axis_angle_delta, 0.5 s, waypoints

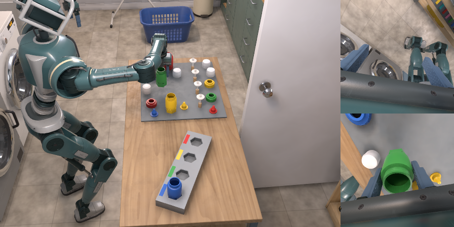R 527 -168 928, 0 -1 -100, 83 -55 1, 57. L 286 367 1076, 1 0 -100, 0 -100 0, 110. Base. Camera -242 -1437 2017, 40 62 -68, 84 -55 0

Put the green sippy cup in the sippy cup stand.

right position: -3.5 -8.5 7.4; rotation: -0.08 0.06 -0.99 2.3; gripper: 5.1
left position: 0.0 0.0 0.1; rotation: 0.12 -0.99 0.06 0.1
base: 0.0 0.0 0.0
